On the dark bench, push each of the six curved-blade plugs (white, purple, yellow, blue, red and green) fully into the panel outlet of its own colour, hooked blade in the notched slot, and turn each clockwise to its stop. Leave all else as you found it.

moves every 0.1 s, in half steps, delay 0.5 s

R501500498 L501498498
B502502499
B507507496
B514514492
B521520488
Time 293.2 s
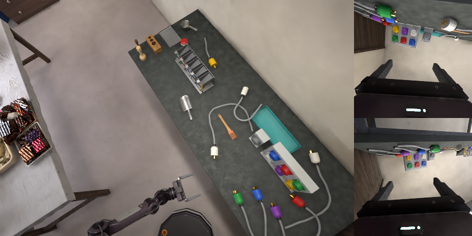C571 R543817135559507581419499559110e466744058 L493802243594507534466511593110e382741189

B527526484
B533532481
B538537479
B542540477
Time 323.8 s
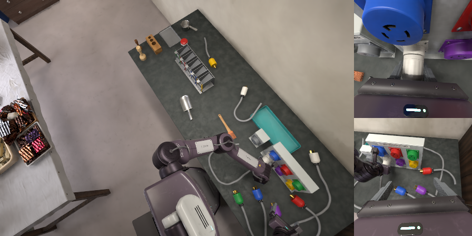C571 R603782209546575548572500431110e537732107 L601837278534580549551528418049e527740290

hold
hold
hold
L492496499508502502525
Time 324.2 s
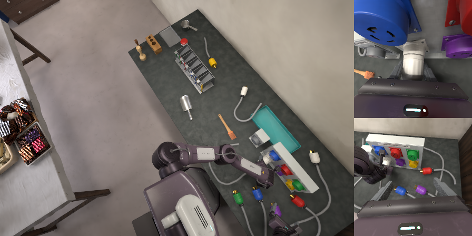C571 R603782209546575548572500431110e537732107 L601837279528575560548543423049e529741278

hold
hold
L494496500
hold
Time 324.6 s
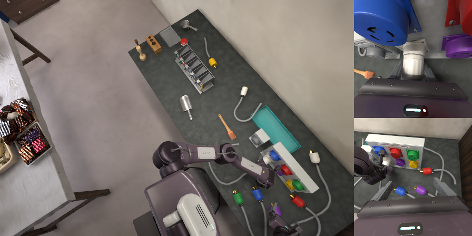C571 R603782209546575548572500431110e537732107 L601837279528575560548543423049e529741278

hold
hold
hold
hold
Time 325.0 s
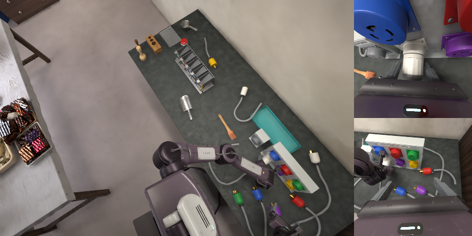C571 R603782209546575548572500431110e537732107 L600837279528574561547545424069e528742277

hold
hold
hold
L495498503
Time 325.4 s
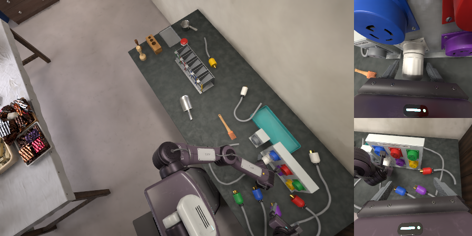C571 R603782209546575548572500431110e537732107 L600837279528574562547546424074e528742276

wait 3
L492486491
R496500501500498500464 L489474482
R493504502500492500500 L484462472
R492510506497486501500 L478452465e497502516
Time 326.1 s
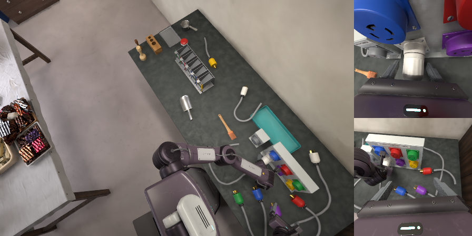C571 R603782209546575548572500431110e537732107 L600837279527574562547546424074e528742277

R486524510495476503500 L467440466497504497500e482516541
R482536517495468503500 L457430477493508496500e462536559
R479544520495466503500 L452434512492512491500e436548580
R479546520493468502500 L448442544491514489500e418548597
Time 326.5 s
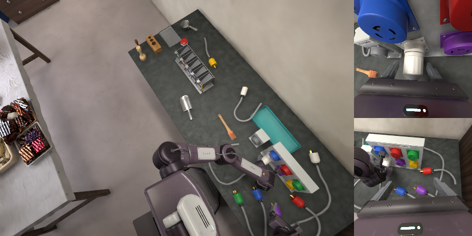C571 R603782209546575548573500431110e537732107 L599834277528574562547546424074e529741278

R478548522493468502500 L442448561489514488500e409530605
R476552522495466503500 L443452565489514488500e407504609
R477556520495466503500 L443454565489514490500e409478611
R477556518493466502500 L443454563488514492500e411456610
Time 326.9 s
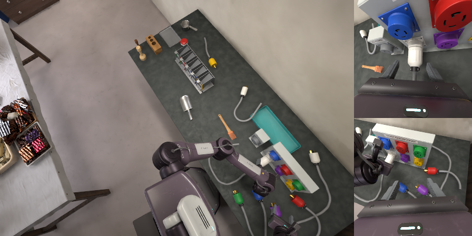C571 R601787211536577553583500445074e540732108 L593821270531575558545543421074e524745287

R477556520493466502500 L443452563490514492500e418428608
R477554520493466502500 L443452563490514492500e419400604
R477552518492466499500 L441454565488514492500e405384591
R480550517492466499500 L441454565485514493500
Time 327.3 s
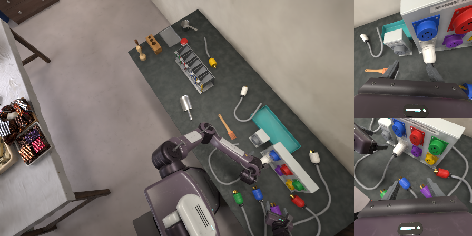C571 R597799216520580557595499468074e544737112 L582809281544576548539532414074e504752310

R480546515494466500500 L441452563485514493500
R483542513494468498500 L443452559486516491500
R487544508494474498500 L448454555486516491500
R491546503496482499500 L454458550486516491500
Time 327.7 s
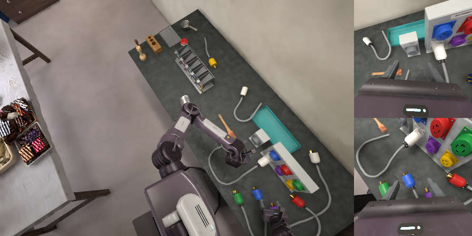C571 R592812221504583556600500494074e548744120 L570799295553576536531522408074e486737334

R494542500498488499500 L467470536487514494500
R498532499498494499500 L479480520491510495500
R501518498 L491490510
R501506498 L495498503498502499500
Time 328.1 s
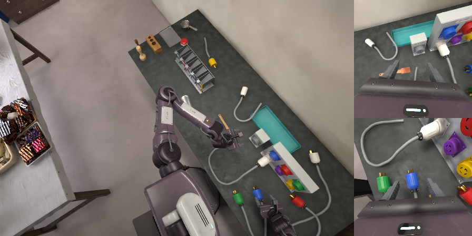C571 R589821224491585552599500517074e553749129 L559790308560577524523512403074e457715345

L498500499
hold
hold
hold
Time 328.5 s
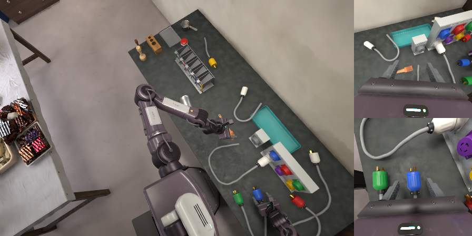C571 R587831225485586548595500530074e555752134 L550782317566575509512502401074e438703342

hold
L499500496
hold
hold
hold
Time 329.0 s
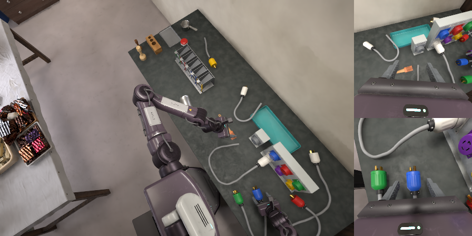C571 R587832225485587548595500530074e555753134 L550782318566575507511500401074e437702342

R494512511
R491528520
R493540523
R493544521500498500500
R496542513
